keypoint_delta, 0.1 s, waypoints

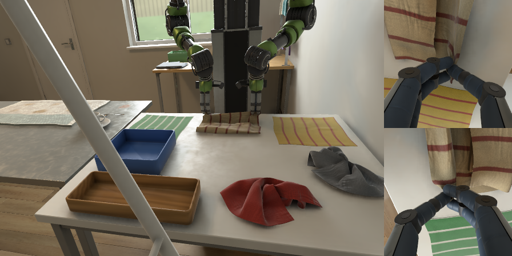R 38 396 1034, -3 99 -14, -22 -14 -97, 0, tips 0 -5 145, 12 2 146, -12 4 146. L 247 392 978, -3 99 -14, 22 14 97, 0, tips 0 8 144, 12 -2 145, -12 -2 145. Base. Camera 451, -3 42 91, 100 7 0

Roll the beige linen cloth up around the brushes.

R499496497499500493499499494t500524485i500481490m500481490 L499495496499500494499499494t500478487i500518490m500517491 B500500500
